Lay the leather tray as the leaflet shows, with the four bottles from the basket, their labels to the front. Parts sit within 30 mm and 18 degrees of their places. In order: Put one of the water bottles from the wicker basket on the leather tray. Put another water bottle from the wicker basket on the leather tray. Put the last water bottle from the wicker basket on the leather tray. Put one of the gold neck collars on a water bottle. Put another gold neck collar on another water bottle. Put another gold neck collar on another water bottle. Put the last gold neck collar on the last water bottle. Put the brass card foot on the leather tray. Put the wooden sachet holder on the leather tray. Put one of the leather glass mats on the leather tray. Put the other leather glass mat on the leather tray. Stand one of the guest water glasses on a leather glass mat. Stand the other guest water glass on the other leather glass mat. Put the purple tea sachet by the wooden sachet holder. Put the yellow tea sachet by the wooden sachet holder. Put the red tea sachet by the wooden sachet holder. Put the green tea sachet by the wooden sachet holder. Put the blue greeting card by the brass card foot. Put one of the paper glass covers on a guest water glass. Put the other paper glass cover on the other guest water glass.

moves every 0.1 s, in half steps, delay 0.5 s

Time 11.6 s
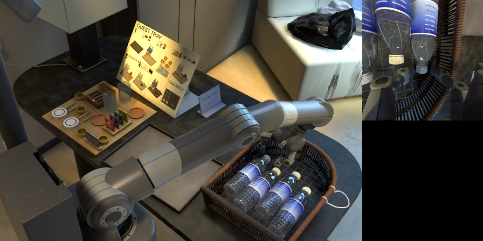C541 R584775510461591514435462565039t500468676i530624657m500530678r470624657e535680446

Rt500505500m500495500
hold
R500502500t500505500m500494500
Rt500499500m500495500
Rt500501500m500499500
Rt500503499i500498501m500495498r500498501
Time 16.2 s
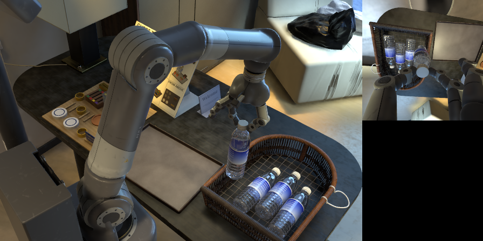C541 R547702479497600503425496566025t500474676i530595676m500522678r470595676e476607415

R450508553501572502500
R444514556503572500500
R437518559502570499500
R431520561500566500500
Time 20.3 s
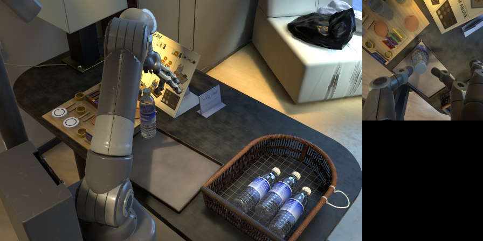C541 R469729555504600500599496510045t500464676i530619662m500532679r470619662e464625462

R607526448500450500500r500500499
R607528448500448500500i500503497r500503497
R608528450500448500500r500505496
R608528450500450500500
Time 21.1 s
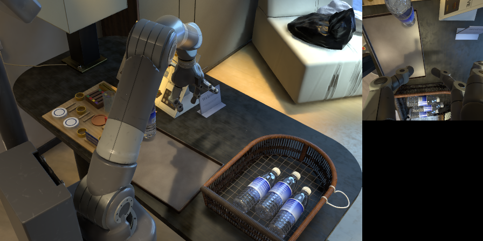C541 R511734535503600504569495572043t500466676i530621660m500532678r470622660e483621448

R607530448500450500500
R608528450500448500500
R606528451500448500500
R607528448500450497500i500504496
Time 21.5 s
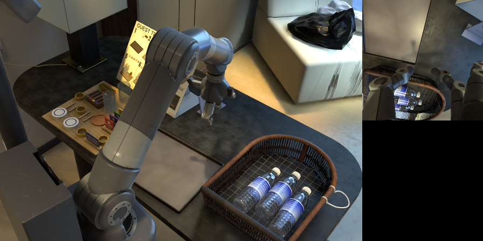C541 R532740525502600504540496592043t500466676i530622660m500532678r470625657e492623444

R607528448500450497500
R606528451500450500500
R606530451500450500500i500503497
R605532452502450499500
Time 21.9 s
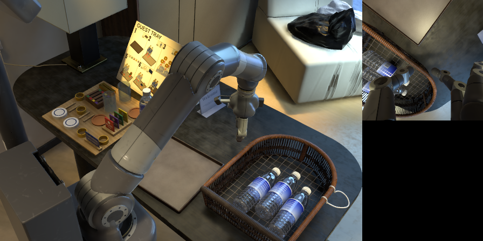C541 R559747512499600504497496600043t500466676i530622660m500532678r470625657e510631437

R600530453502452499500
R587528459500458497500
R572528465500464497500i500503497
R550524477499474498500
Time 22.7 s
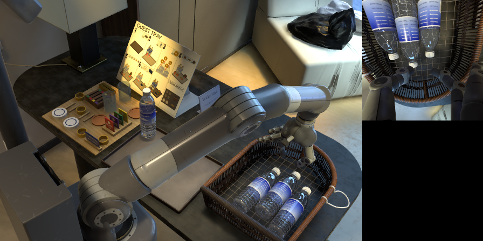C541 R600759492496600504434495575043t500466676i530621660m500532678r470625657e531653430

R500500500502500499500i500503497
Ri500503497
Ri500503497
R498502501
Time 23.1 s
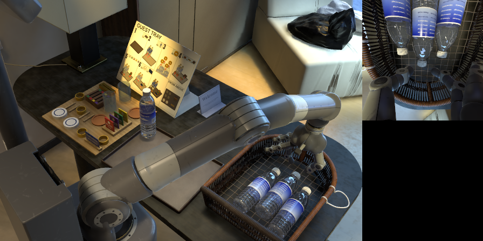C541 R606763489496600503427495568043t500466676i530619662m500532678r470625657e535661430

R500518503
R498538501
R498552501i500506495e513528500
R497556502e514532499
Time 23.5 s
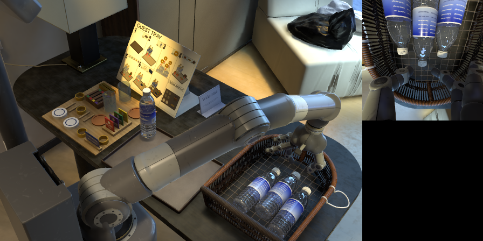C541 R606763489497600503427495568043t500466676i530616664m500532678r470625657e535660429

R498548501
R498534501i500505496
R498516501i500505496
Ri500505496
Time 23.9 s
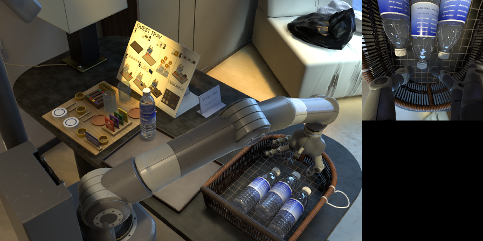C541 R606770489497600503427495568043t500466676i530616665m500532678r470625657e537664430

R500500500i500504496
hold
Rt500504500m500496500
Rt500505500
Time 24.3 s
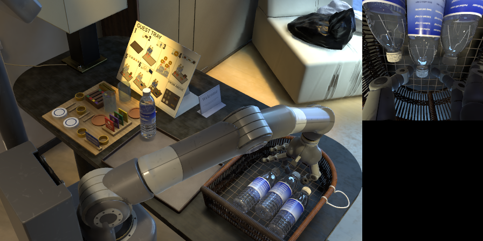C541 R605778490497600503427495568043t500466676i530620662m500532678r470625657e538668430

Rm500496500
Rt500505500m500496500
Rt500505500m500496500
Rt500505500m500496500
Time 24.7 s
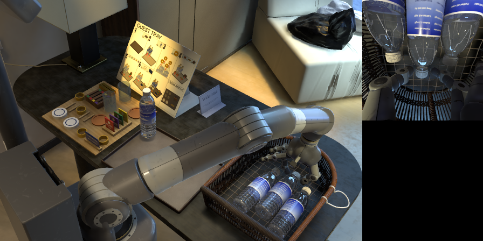C541 R605778490497600503427495568042t500466676i530624657m500531678r470625657e538669430

Rt500499500m500496500
Rt500501500m500499500
Rt500504499i500497502m500495498r500497503
Rt500508498i500493506m500491497r500493506
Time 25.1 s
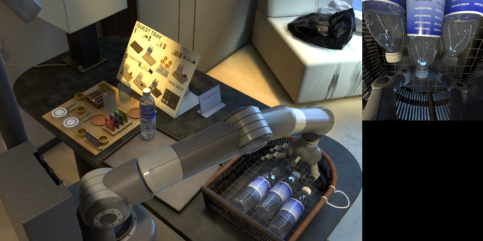C541 R605778490497600503427495568033t500471676i530624657m500527678r470625657e538669430

R500498500t500508497i500492506m500489496r500493506
R500482500t500509498i500492506m500489497r500492506
R499460498t500509497i500492506r500492506
R495438494i500492505r500492506
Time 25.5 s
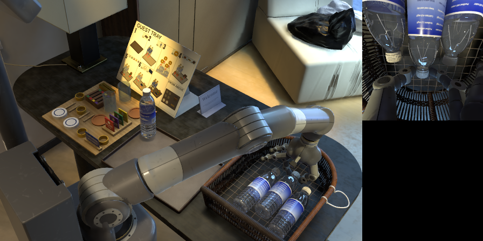C541 R605778490497600503427495568028t500473676i530624658m500524678r470625657e538669430

R491424489i500492505r500492505
R484410482i500492505m500488496r500492505
R474402472498500501500t500507498i500493504r500492505
R464400460i500493504r500492505
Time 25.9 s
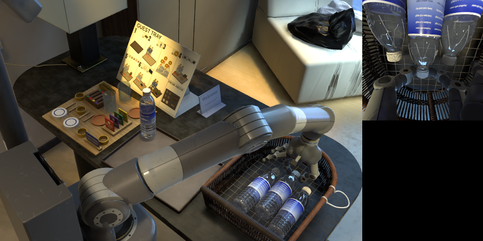C541 R605775490497600503427495568026t500475676i530614665m500523677r470615665e538666429

R454406450i500493504r500493504
R446416440
R440428435i500494503
R435442429
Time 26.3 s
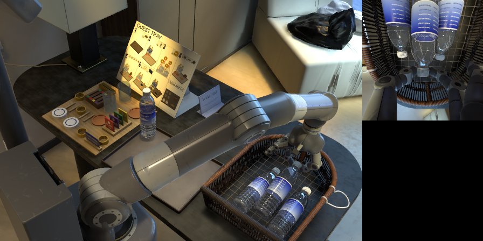C541 R602756486497600503427496568026t500475675i530605671m500524678r470605671e532652425

R433452426
R433466426
R438480432
R446490440r500498500
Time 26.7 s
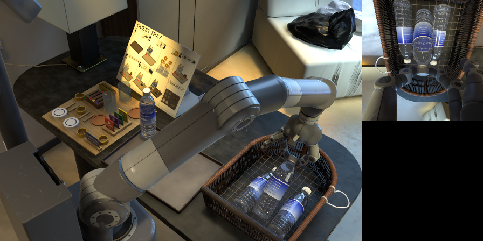C541 R590738473498600503427496568026t500475676i530598675m500524678r470599675e520633413

R457498450
R466504463r500498501
R476506475r500498501e483492485
R487506487
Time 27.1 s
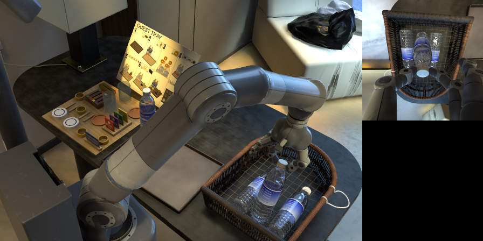C541 R578731460498600503426496568026t500475676i530595676m500523678r470599675e508621406

hold
hold
hold
R501494502t500511496m500484494
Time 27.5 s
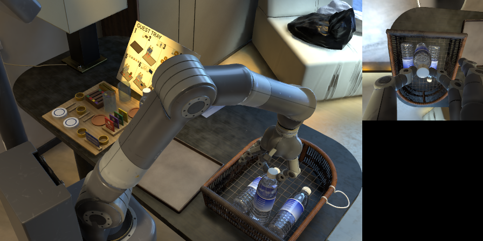C541 R568730449497600503427496568025t500475675i530595676m500523677r470596676e497614400

R501480502m500482494
R501460504500502500500t500512496
R496442508500506500500
R492432516500510500500
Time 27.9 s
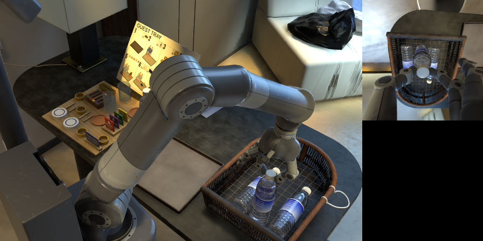C541 R567730449497600503427496568025t500475675i530595676m500523677r470595676e496614400

R487422525500516500500
R479418539500526500500
R471422550500534500500
R466434564498542501500
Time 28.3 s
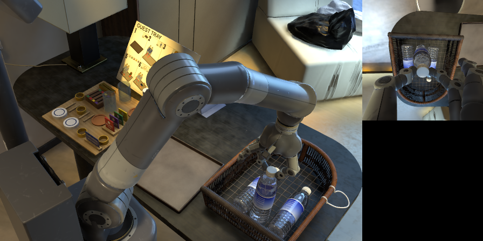C541 R567724449497600503427496569025t500475675i530595676m500523678r470595676e495613400

R462450575498550501500
R453470587501558502500
R445484593501562502500
R442500592500564500500
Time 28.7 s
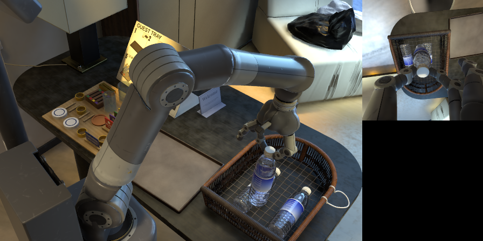C541 R563706458498600504442496582025t500475675i530595676m500523678r470595676e485609403

R442510592500566500500
R440516586503564500500
R439518582503564500500
R437518576500564500500
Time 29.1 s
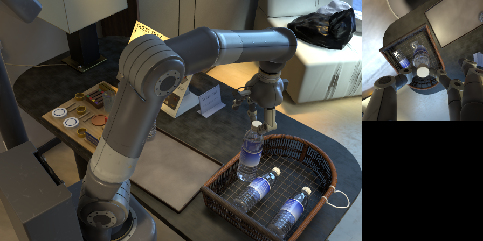C541 R553699476499600504482496598025t500475675i530595676m500523678r470595676e482608409

R435520576500564500500
R429520572503564500500
R426520567503564500500
R423520564502564499500e500508536
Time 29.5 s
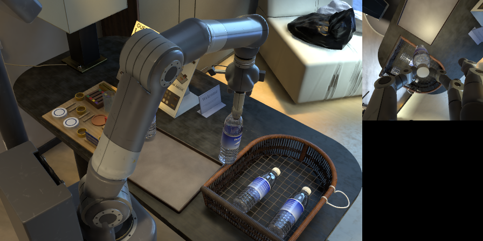C541 R540703496501600504531496595025t500475675i530595676m500523678r470595676e482609417

R420522564502566499500
R416524562503568500500
R412526560501568502500
R411532556501566502500
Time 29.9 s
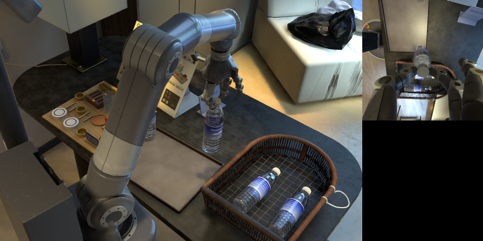C541 R525708512503600503572496569025t500475675i530595676m500523678r470595676e481611425

R416538552502562499500
R426542545502556499500
R437542536503548500500
R449540529503540500500
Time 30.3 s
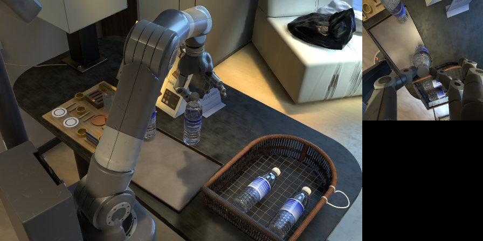C541 R509713524504600501595496531025t500475675i530595676m500523678r470595676e481612432

R461536522500530500500
R472532516500520500500
R485524509503512500500
R494516502
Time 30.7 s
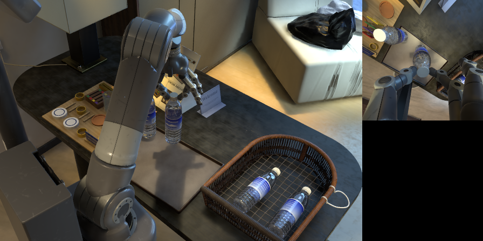C541 R491723536505600499599495486025t500475675i530595676m500523678r470595676e478617444

R501506504
R506500511500500500500
R506500511
R504498505
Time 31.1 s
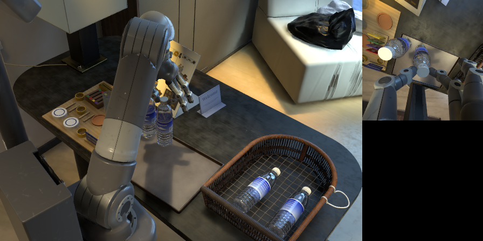C541 R483732540504600498594495466025t500475675i530595676m500523678r470595676e476621452

hold
Rm500481492
Rm500482493
R500502500t500505498m500491497
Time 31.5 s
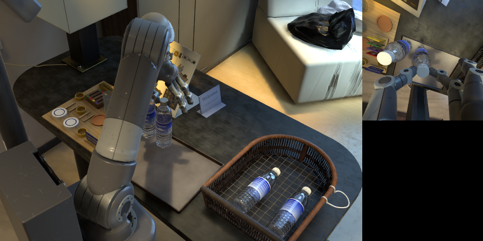C541 R484734542504600498593496464025t500475675i530595676m500523678r470595676e476622454

Rt500499500m500501500
R500502500t500498500m500502500
Rt500497500m500503500
Rt500496500m500503500
Rt500493500i500510495m500506500r500510495
Rt500493500i500517491r500519490
R500498500t500495500i500517490m500504500r500523486
R500482500t500498500i500516489r500515490
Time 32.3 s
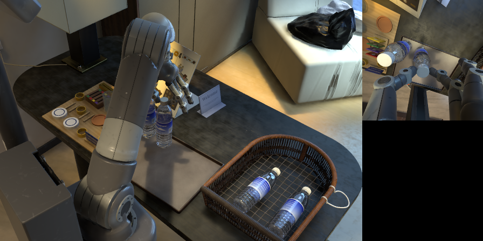C541 R484734543504600498593496464029t500473675i530595676m500525678r470595676e477622454

R500460500i500513490r500507494
R523454487500502500500i500510493r500505496
R559462472499506498500i500507495r500505496
R591486460498510497500r500508493
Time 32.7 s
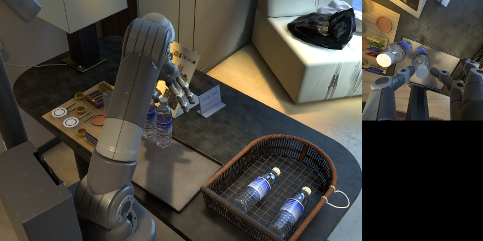C541 R484734543504600498593496464039t500468676i530603672m500530678r470604672e477623454

R604514455498512494500i500501499r500505496e530498480
R607532453498514494500r500503497
R606540451496514495500
R606542454496512495500i500502498r500501499
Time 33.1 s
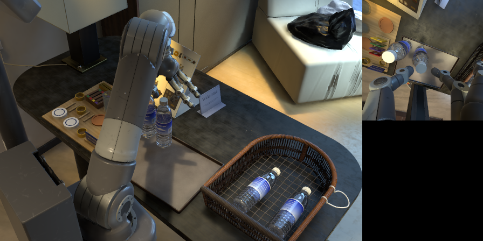C541 R487726541505600498593495463043t500466676i530623659m500532678r470618663e476619450

R606542454498512494500r500501499
R605542452498512494500
R605542452498512494500
R606544454496512495500
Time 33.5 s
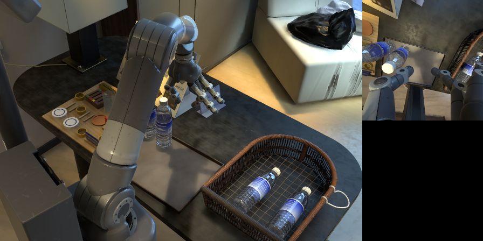C541 R510730531508600496589491455043t500466676i530623659m500532678r470623658e483620446

R606542454496512495500
R606542454498512494500e550530499
R603542454498512494500
R603544454496512495500
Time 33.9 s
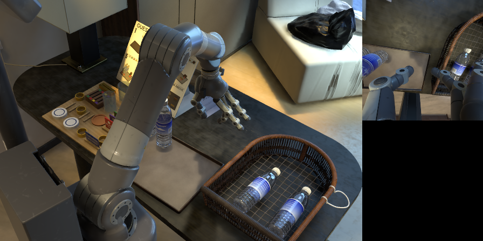C541 R534739520511599493584487447043t500466676i530623659m500532678r470624657e491624446

R601544458496512495500
R592542459498512494500
R578538463499510496500
R556532474499506496500
